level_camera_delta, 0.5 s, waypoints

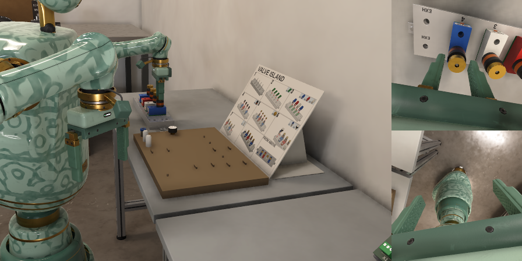R -177 338 728, 0 100 0, -55 0 -83, 110. L -134 431 1603, 0 100 0, -28 0 96, 38. Base. Camera 520, 1 34 94, 100 -3 0

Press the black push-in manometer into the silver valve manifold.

R500500500500500500500 L502486495500500499500 B500500500
